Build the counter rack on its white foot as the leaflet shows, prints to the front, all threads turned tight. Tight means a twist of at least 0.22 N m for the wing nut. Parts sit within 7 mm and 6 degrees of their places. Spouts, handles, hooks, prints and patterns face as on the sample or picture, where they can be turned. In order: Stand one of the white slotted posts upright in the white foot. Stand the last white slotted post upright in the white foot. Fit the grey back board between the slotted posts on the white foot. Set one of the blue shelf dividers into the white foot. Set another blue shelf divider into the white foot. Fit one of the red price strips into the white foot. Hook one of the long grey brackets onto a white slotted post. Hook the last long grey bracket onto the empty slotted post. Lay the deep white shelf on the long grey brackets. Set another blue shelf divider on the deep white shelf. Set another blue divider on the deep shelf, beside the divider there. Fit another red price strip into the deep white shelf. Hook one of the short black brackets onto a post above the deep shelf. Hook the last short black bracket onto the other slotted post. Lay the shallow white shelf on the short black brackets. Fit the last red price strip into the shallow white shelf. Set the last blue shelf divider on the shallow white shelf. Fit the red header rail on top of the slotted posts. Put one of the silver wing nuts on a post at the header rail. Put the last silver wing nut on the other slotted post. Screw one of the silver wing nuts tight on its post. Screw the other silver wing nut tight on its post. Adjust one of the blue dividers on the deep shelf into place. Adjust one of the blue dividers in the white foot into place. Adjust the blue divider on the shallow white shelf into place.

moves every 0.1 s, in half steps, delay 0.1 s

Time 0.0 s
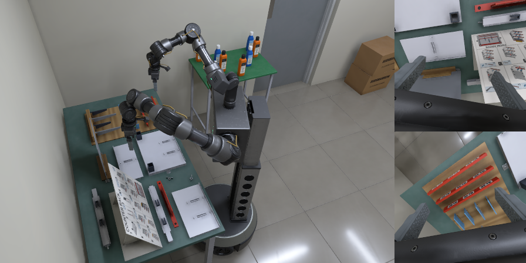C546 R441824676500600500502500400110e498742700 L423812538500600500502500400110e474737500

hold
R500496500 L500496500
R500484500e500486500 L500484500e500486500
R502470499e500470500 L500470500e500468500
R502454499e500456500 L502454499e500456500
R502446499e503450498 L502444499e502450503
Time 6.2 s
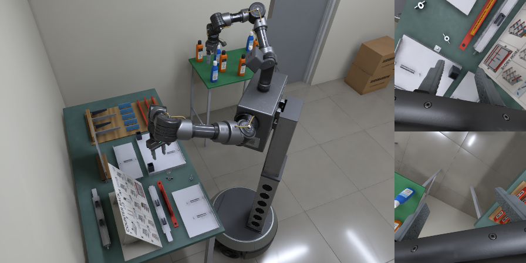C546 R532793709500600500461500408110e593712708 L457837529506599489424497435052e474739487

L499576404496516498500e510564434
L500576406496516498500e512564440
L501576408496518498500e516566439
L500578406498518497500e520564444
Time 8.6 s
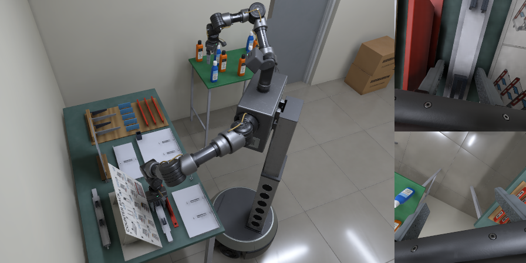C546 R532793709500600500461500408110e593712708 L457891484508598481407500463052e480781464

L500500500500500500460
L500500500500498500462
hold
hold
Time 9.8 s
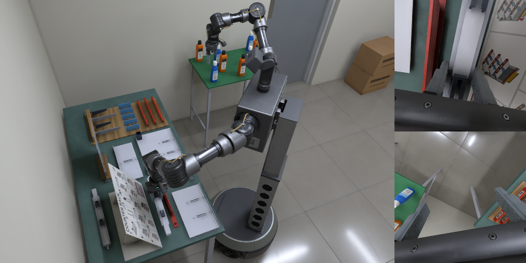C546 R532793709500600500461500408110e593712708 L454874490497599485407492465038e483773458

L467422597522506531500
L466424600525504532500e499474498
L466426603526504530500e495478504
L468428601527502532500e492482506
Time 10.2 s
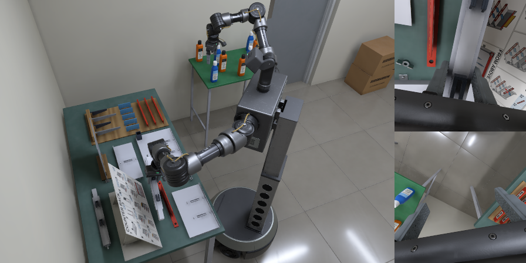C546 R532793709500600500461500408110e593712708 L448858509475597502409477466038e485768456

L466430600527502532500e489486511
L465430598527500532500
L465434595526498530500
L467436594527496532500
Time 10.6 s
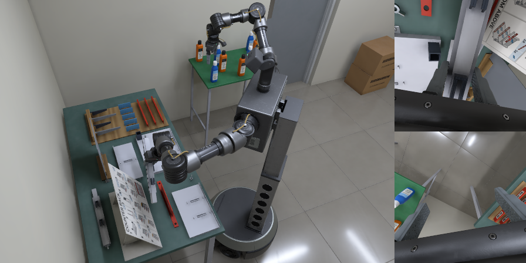C546 R532793709500600500461500408110e593712708 L441845529455587519415464461038e483765458

L467440591527494532500
L468442586529492531500
L468444583528492529500
L469446580528490529500
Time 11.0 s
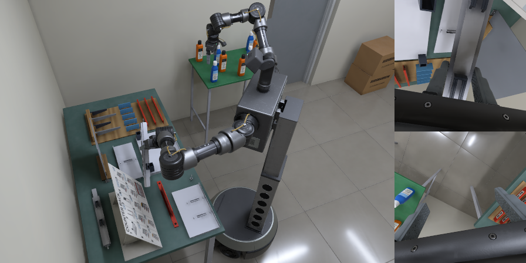C546 R532793709500600500461500408110e593712708 L433832549434568533427456448038e479767464

L469450577528488529500
L468452576529486528500e478522540
L468454573528484526500e477528546
L469456570528482526500e478532550
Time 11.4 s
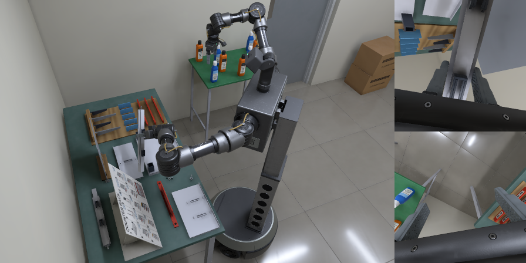C546 R532793709500600500461500408110e593712708 L426822565420547538442455433038e474771473

L469460570528480523500e476530560
L470462569528478523500
L472464568527476522500
L471464563526474520500
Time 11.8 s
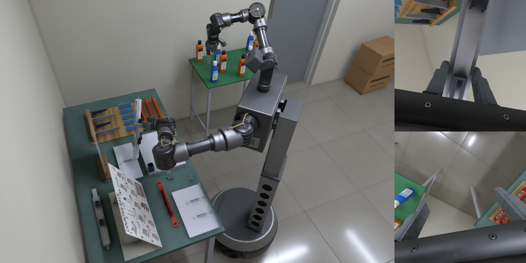C546 R532793709500600500461500408110e593712708 L421816577410529534457461419038e470775483

L472466565524470517500
L475468565522468516500
L479474564521466511500
L481474563522466508500
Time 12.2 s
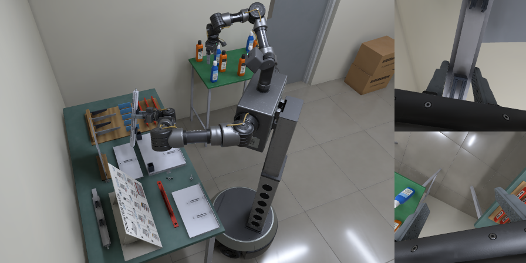C546 R532794709500600500461500408110e593712708 L415810590403514518479472406038e465772506

L484478561521464504500
L490482559520464502500
L493488556517462499500
L497496551516462498500
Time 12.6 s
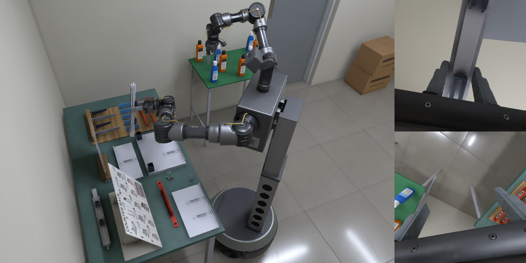C546 R532793709500600500461500408110e593712708 L412805603401511492507487401038e468782533

L500504543515462496500
L503512536515462493500
L503530526514468492500
L504548515514474492500
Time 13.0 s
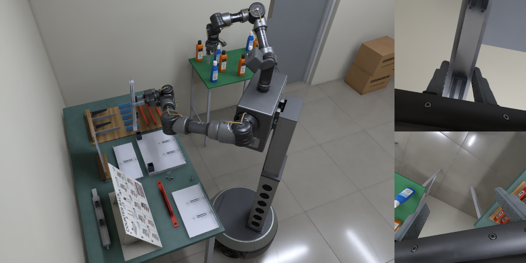C546 R532794709500600500461500408110e593712708 L412807610406517471529496404038e473787548

L502554506509486495500
L501548502504494499500
L500528497
L502510499
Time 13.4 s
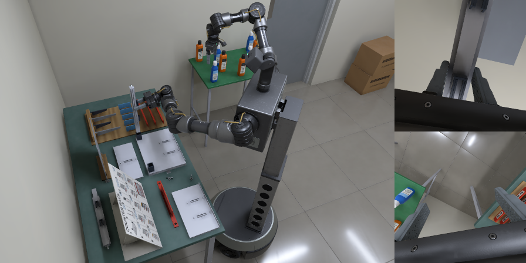C546 R532794709500600500461500408110e593712708 L412817612410521463538500407038e480794558

L502500499
hold
hold
L502496499498500501500
L500498497
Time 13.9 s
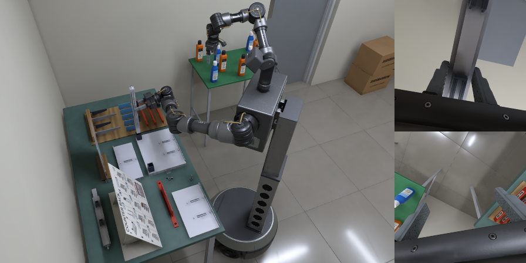C546 R532794709500600500461500408110e593712708 L412818612409521463538500407038e480795558

L502502499
L502508499
L503510500
L502510499
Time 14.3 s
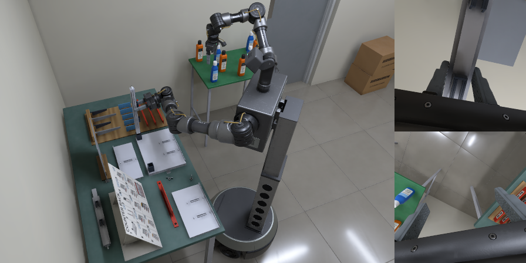C546 R532793709500600500461500408110e593712708 L412819611409521463538500407038e480795558

L502510499
L502510499
L503510500
L500510500
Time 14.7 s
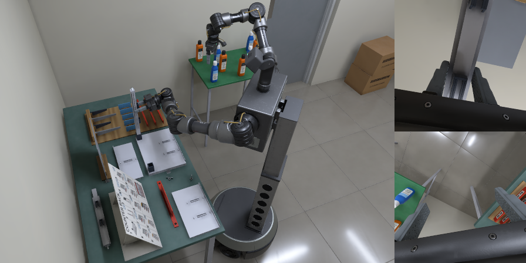C546 R532793709500600500461500408110e593712708 L412821611409521463538500407038e481796558

L500510500
L502510499
L503510500
L502510499
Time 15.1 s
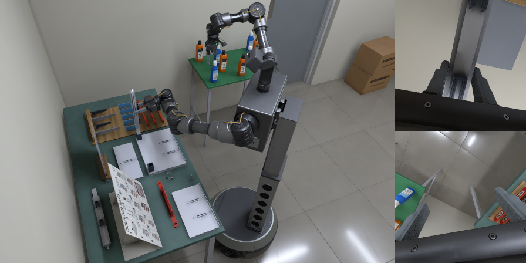C546 R532794709500600500461500408110e593712708 L412824611409521463538500407038e481798559

L502510499
L502510499
L500510500
L500510500
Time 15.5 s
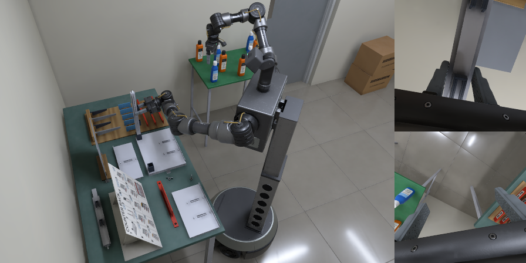C546 R532793709500600500461500408110e593712708 L412826611409521463538500407038e482799559

L502510499
L502510499
L502510499
L502512499
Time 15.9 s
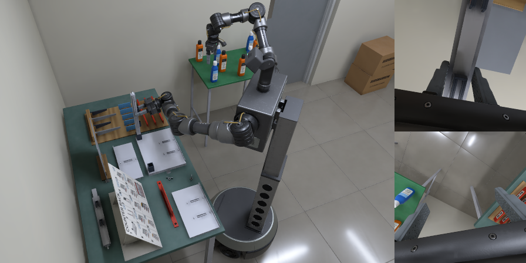C546 R532794709500600500461500408110e593712708 L412829611409521463538500407038e483801560

L502512499
L502510499
L503508500
L503510500
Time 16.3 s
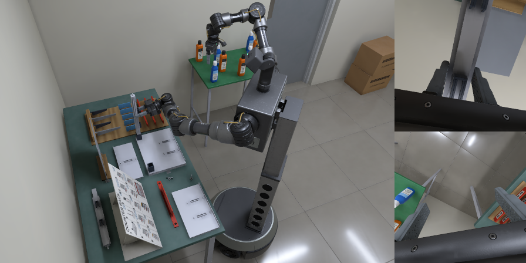C546 R532794709500600500461500408110e593712708 L412831611409521463538500407038e484802560

L500508500
L500504500
hold
hold
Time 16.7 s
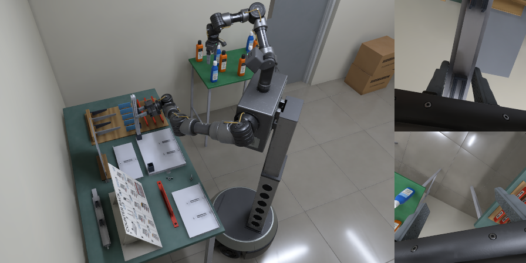C546 R532793709500600500461500408110e593712708 L412833611409520463538500407038e485803561

hold
L500500500500500500500
hold
hold
hold
L500498500
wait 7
L502498499500500500514
hold
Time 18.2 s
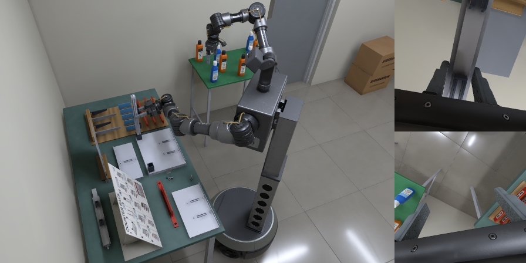C546 R532793709500600500461500408110e593712708 L412833612409520463538500407038e485803561

hold
L500500500
hold
L508502504
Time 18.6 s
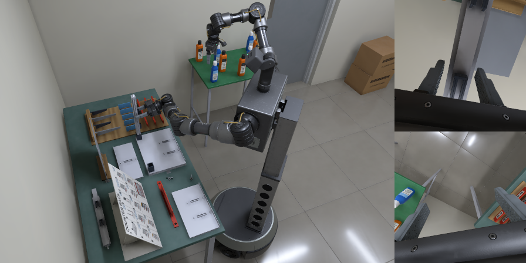C546 R532793709500600500461500408110e593712708 L412833612409520463538500407052e485803561

L522500508
L539496515
L552490518
L554492517498506494500
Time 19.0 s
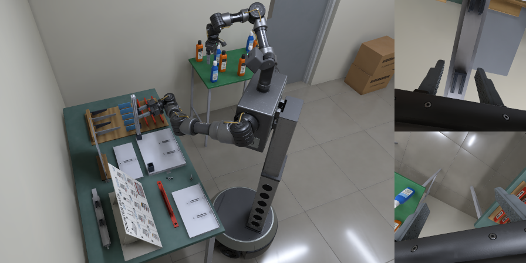C546 R532793709500600500461500408110e593712708 L418832614409520463538500407052e485802562

L547502509494516482500
L545516493489524476500
L553528477488530474500
L562540459490532477500
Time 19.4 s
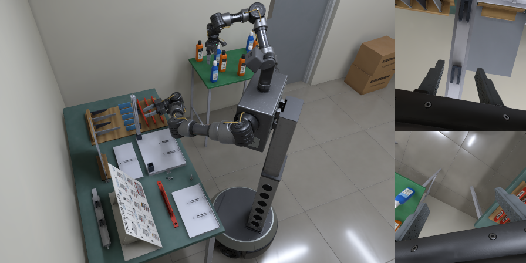C546 R532794709500600500461500408110e593712708 L428834615408529473526491404052e482802556

L568546444490532480500
L570550430488534481500
L567550420488534481500
L564548412487532480500
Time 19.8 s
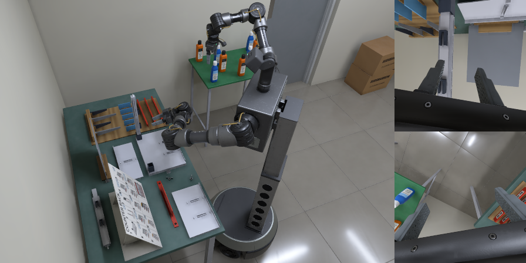C546 R532793709500600500461500408110e593712708 L441842604409541492501482402052e475805537

L561542406486530478500
L561536402484528477500
L561530402484528477500
L560528405486530475500
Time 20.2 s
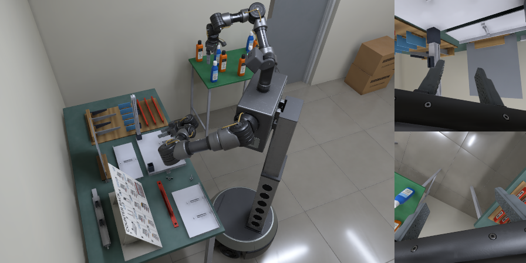C546 R532793709500600500461500408110e593712708 L454850585416554506477474406052e473808514

L561526409487530477500e525512376
L552520424488526481500e525506399
L539516446493520488500
L523510472497512492500
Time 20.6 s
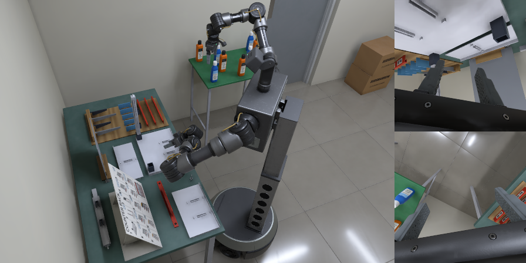C546 R532793709500600500461500408110e593712708 L465855569426566516456471415052e478810491

L511506489498506497500
hold
hold
hold
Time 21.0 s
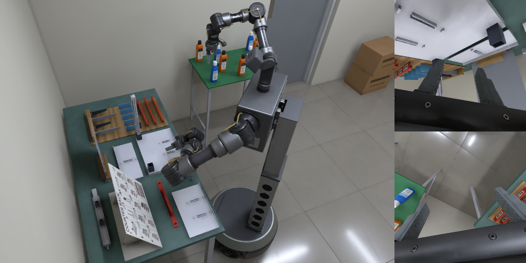C546 R532794709500600500461500408110e593712708 L467856567429568518452471417052e480810485

B501500501
B507500504
B519500510
B532500513
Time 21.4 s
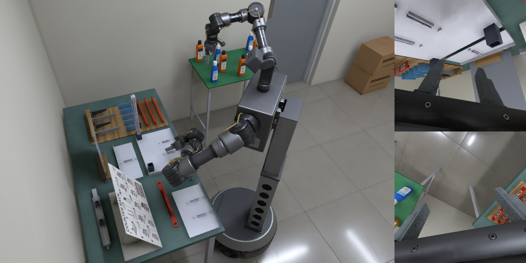C546 R528793708500600500463500407110e590712708 L466855564428567516454471416052e480810484

B542500512
B551500518
B558500523
B562500527
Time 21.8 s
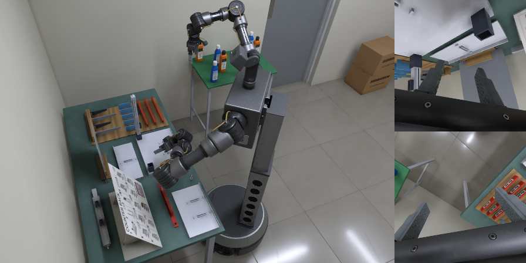C546 R492794709500600500472500404110e553712714 L444856560427568510462471412052e466810480

R499498496 L500500497 B563500530
B561500531
B557499530
R500500500 B549499527
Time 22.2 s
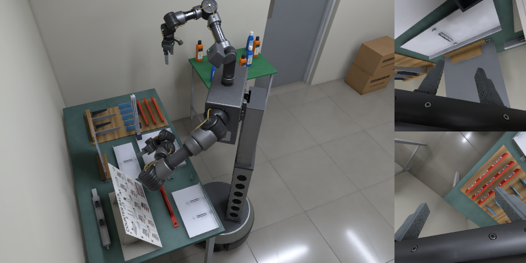C546 R452794706500600500481500402110e514712718 L420856553427568502470471409052e450810476

B540499524
B530499520
B517498512
R510496500
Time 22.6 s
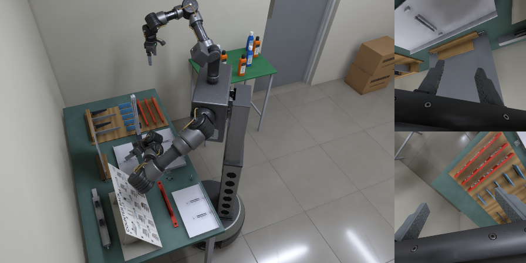C546 R433794703501600500486500401110e495712718 L408856549427568499475471407052e443810474

hold
hold
hold
hold
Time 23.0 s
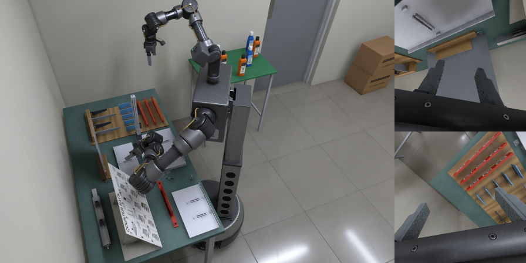C546 R434793703500600500487500401110e493712718 L409855548426568498476471407052e442810473

hold
L498500501
hold
hold
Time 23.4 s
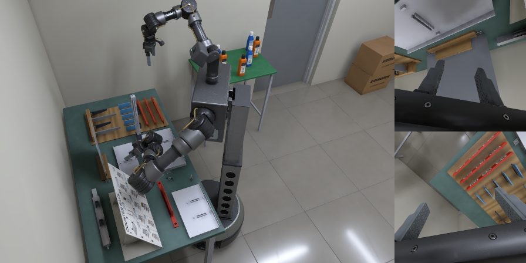C546 R433793702500600500487500401110e493712718 L409856548426568498476471407052e443810473

hold
hold
L495498494495506504500 B500500500
L491492489492514509500
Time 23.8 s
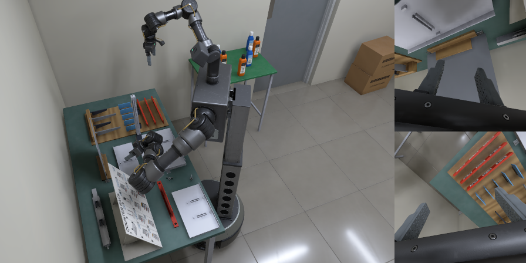C546 R433793702500600500487500401110e493712718 L409856548426568498476471407052e443810473

L485484481488522514500
L482478476485530517500
L478468469481532515500
L476460466481532512500e511420449
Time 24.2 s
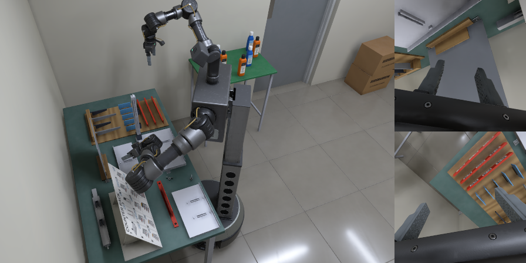C546 R433793702500600500487500401110e493712718 L405852544420560505465460416052e441801468

L481464469485524507500e517440454
L487472480490516503500e509450470
L492478486494512502500e499448486
L491476492497512502500e476416508
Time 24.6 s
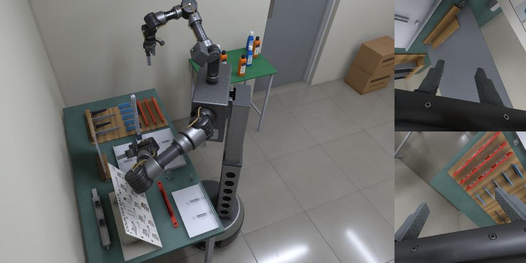C546 R433793702500600500487500401110e493712718 L402845539419557512454451426052e443788460

L489476489494510502500e458386530
L486474483492510503500e463384537
L485472481492510503500e483402521
L486468475491512502500e513422487
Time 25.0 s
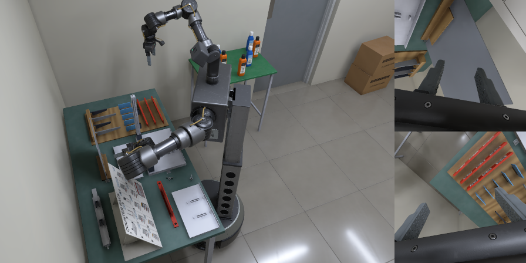C546 R433794703500600500487500401110e493712718 L399840536419556516450447432052e437768463

L483460472490514500500e531434471
L484458467490514500500e539446465
L479454466490516500500e550456456
L470438458486520498500e570464440
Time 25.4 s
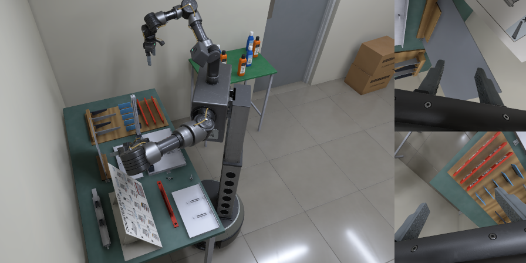C546 R433793702500600500487500401110e493712718 L396832531420556521444442440052e442755459

L458422446485524497500e587482427
L454418434481526495500e590494430
L452432426480528490500e575512444
L450460417479528486500e551512465
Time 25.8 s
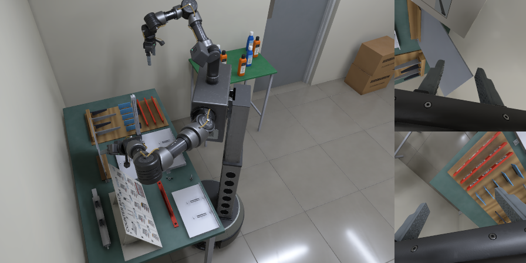C546 R433793702500600500487500401110e493712718 L387817520425561527434438458052e458751446

L450494413478526479500e526504482
L454532414478520474500e496506501
L460562417479514470500e475508514
L471586424484506467500
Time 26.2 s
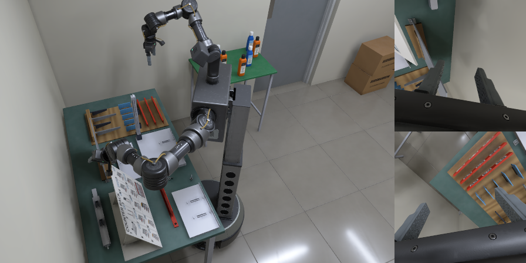C546 R433793702500600500487500401110e493712718 L378818503440575529420444478052e464753441

L479594425487498464500
L489596425489492463500
L497596424490488465500e450524534
L506598429493484465500e455534530
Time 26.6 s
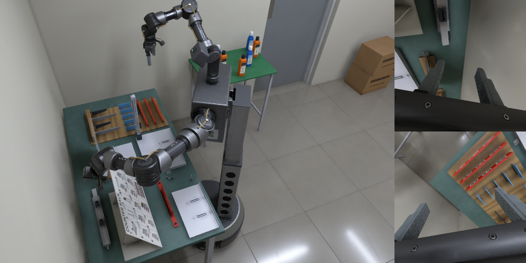C546 R433793702500600500487500401110e493712718 L374839486463591520408467480052e454756448

L512602437496480465500e455540533
L513606452500480467500e451542541
L514612466502482470500e452552545
L511612481506482475500e454560546
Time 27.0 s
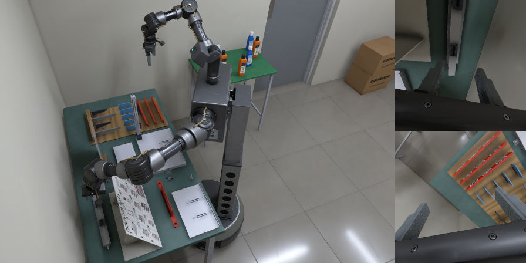C546 R433793702500600500487500401110e493712718 L376857476481597516406486470052e447762453

L508606491507484479500
L506586495505490486500
L503558498502496493500
L502528499
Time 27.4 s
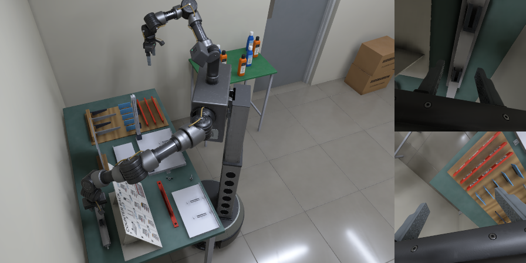C546 R433794702500600500487500401110e493712718 L378877474492598519408500461052e438775462

L501508502
hold
hold
L499502498
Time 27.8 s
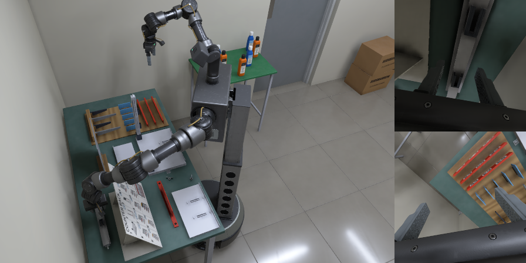C546 R433793702500600500487500401110e493712718 L378879474492598519408500461052e438777464

L499514498501498502500
L496530498
L499540498
L498542501
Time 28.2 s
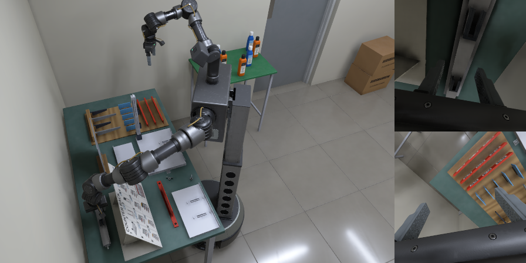C546 R433793702500600500487500401110e493712718 L378883474491598520408500460052e437780464

L500538500
L500532500
L500520500
hold
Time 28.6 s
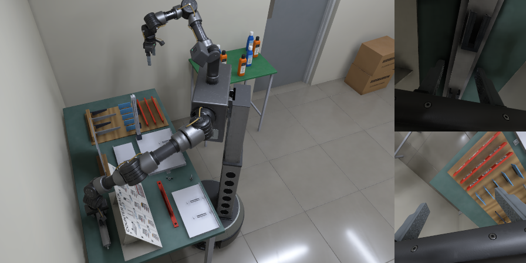C546 R433793702500600500487500401110e493712718 L377890474492598520408500460052e436785468

hold
L500500500498500501460
L500500500498500501460
L500498500500500500460
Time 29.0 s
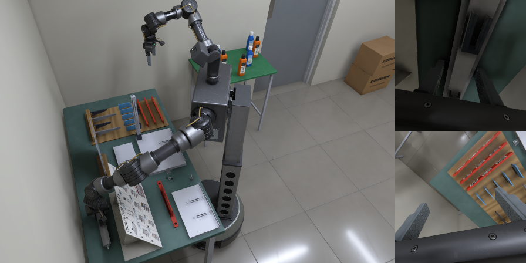C546 R433793702500600500487500401110e493712718 L377891474491598519408499460052e436786468

L500498500500500500460
L500498500500500500490
L500498500500500500490
L500498500500500500490
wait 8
L500478500
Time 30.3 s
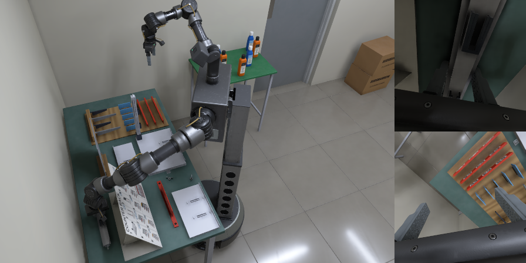C546 R433793702500600500487500401110e493712718 L377891474491598519408499460038e436786468

L500460500
L500446500
L504440502
L504424502500502500500
